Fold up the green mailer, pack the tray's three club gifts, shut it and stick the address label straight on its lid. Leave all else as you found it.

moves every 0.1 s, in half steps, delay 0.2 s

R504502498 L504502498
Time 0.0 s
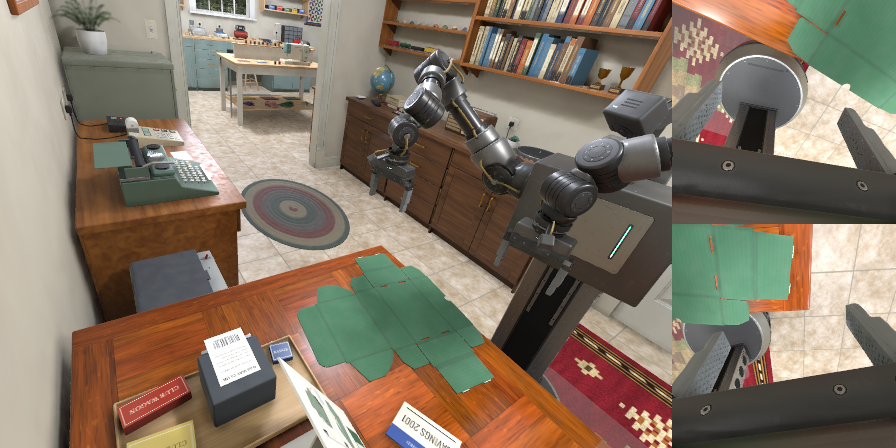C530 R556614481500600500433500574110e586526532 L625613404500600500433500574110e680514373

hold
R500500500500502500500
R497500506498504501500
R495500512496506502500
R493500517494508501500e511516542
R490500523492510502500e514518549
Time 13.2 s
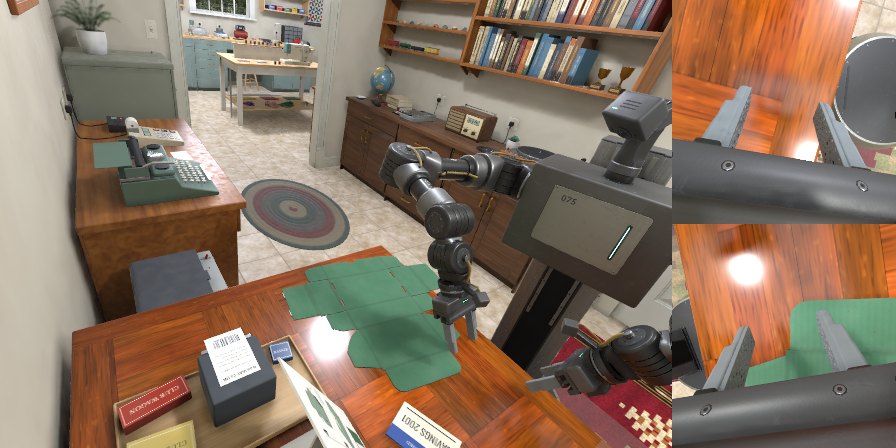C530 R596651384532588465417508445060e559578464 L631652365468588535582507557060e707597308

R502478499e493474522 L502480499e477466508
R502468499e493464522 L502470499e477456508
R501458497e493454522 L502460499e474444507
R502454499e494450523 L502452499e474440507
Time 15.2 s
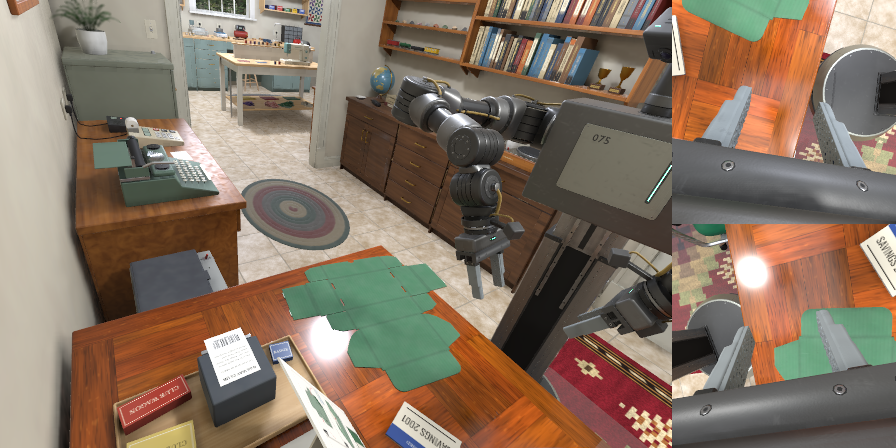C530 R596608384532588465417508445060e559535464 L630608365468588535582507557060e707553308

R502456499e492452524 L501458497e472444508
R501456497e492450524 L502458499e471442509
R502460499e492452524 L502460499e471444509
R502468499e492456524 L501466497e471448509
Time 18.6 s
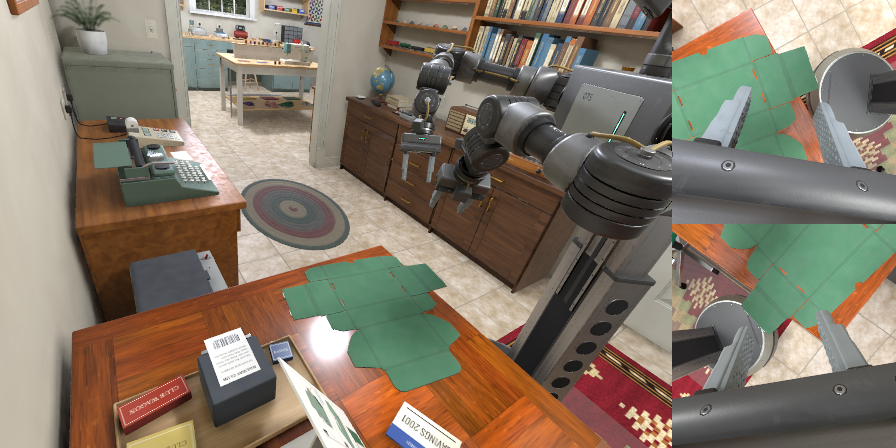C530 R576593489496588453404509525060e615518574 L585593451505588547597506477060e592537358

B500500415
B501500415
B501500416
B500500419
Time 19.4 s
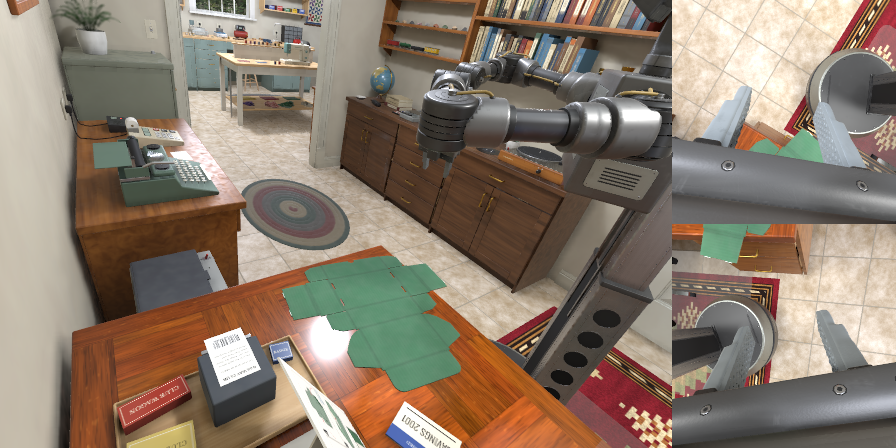C530 R608592547473588461427508568060e683519604 L597592508527588539575506434060e559536427

R503504505 B500499437
B500499442
R502500495 B500499449
B500499454
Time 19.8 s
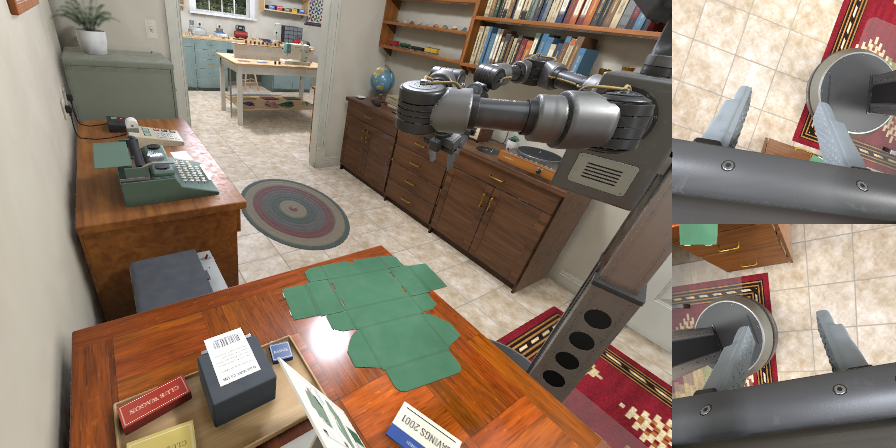C530 R626593564467588467442509581060e710519605 L608593528534588533561506421060e555536454

L496502493 B499499459
B498500463
B499500470
B500500478
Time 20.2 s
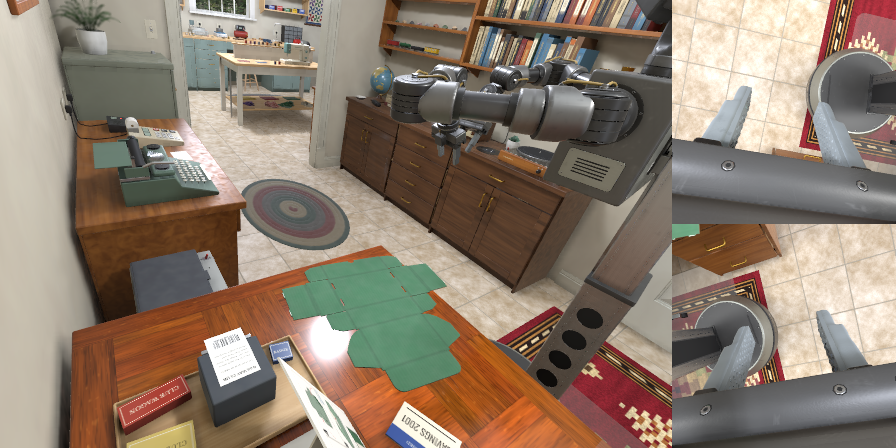C530 R639592572463588472453508588060e728519603 L617593539538588528550506414060e556536472

R500500496500498500500 L500500496500498500500 B501500487
B500500493
B501500498
L500502496 B506500500
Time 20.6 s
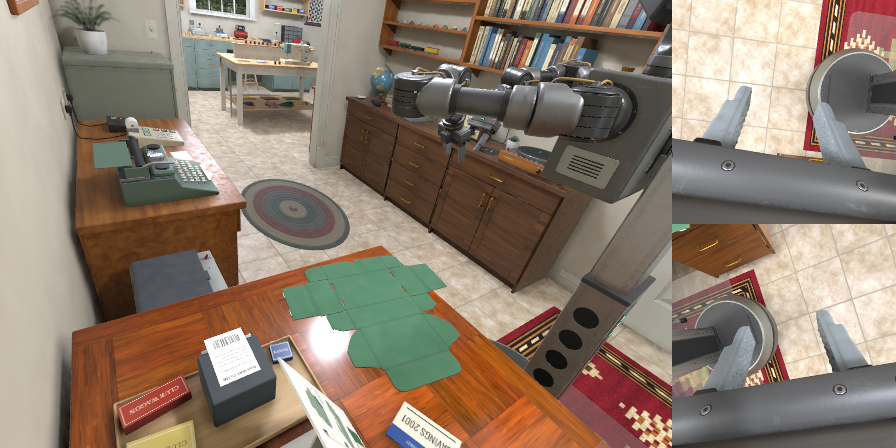C530 R647592576461588473458508590060e735519602 L623592545539588526545506411060e557536479

R504502498 B513500501
B520500501
B527500502
B535500502
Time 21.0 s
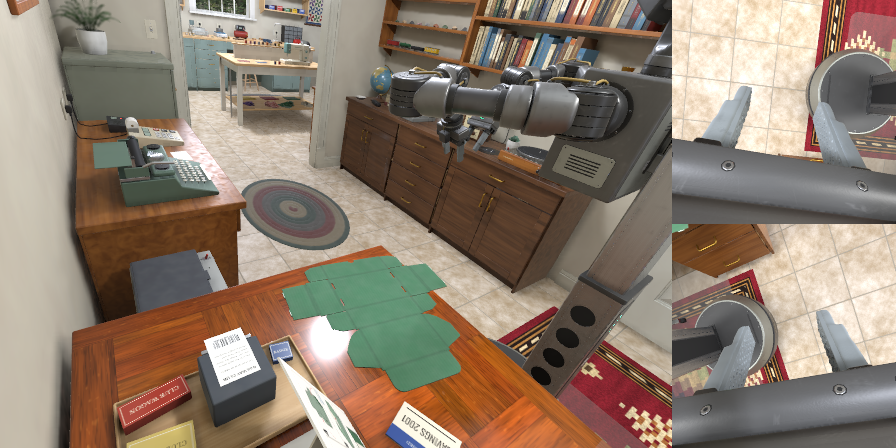C530 R646592578461588474458508590060e733519606 L622592547539588526545507411060e554536484

B541500501
B547500502
B553500502
B557500501
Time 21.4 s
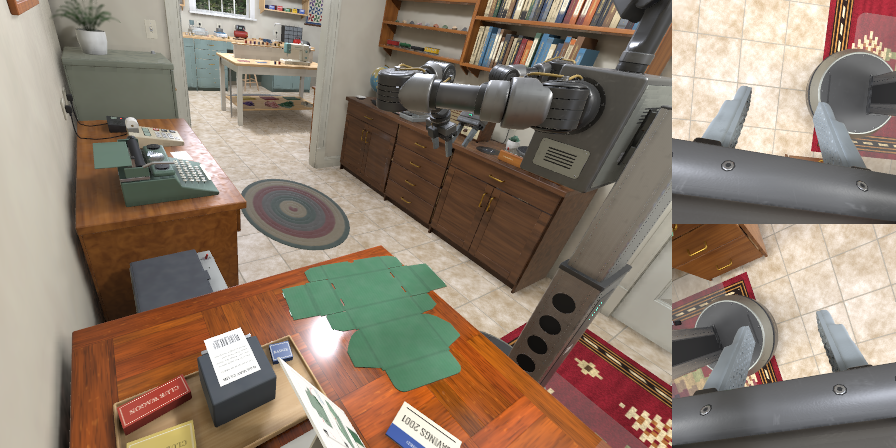C530 R637594593461588474458509590060e725518620 L612594562539588526545506411060e544536498

B561500500
B564500500
B567500499
B569500499
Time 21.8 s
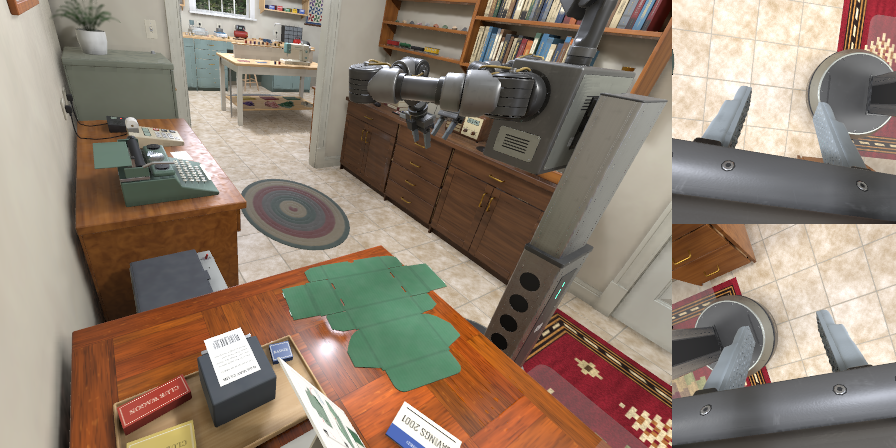C530 R623592612461588474458508590060e712517641 L598593581539588526545507411060e530535518

B570500499
B570500499
B567500500
B566500499
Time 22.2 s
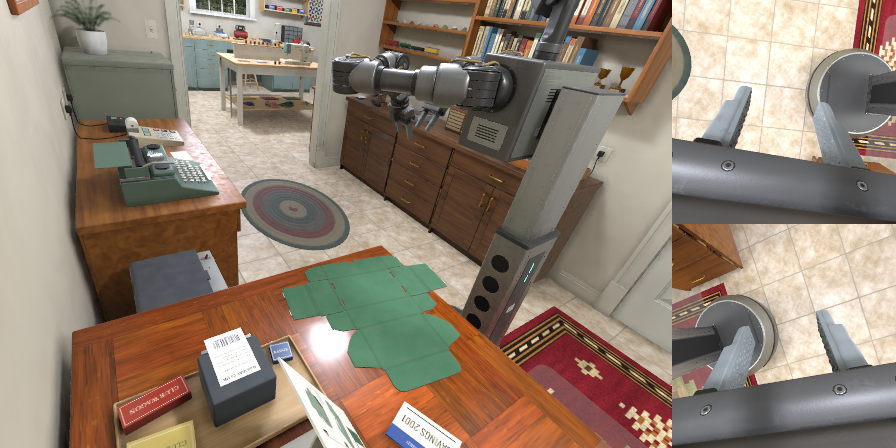C530 R607592637461588474458508590060e695517666 L583592605539588526545507411060e514535543

B564500499
B559500499
B555500499
B549500499
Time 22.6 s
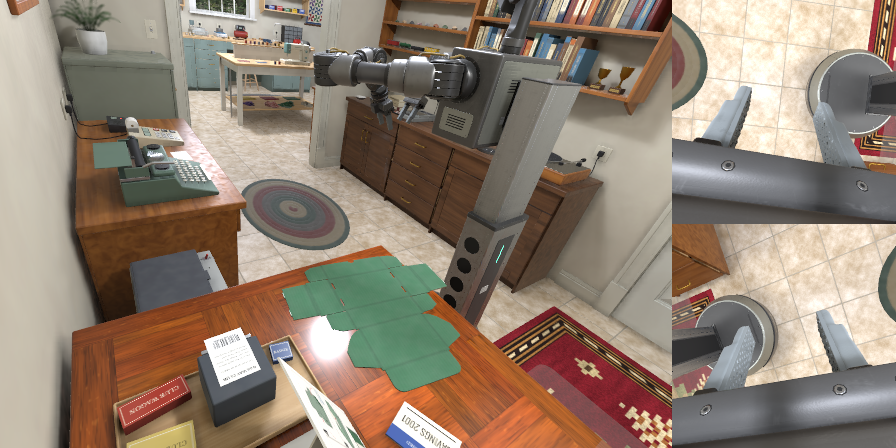C530 R592593661461588474458509590060e680517688 L567593629539588526544506411060e499535566

B544500500
B538500500
B531500500
B524500499
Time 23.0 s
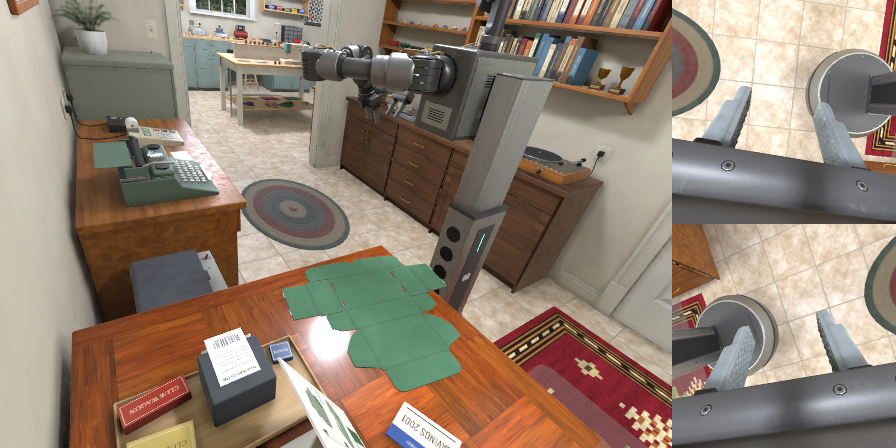C530 R583592674461588474458508591060e671518701 L558592643539588526544507411060e491535580

B517500500
B510500500
B504500500
B502500503
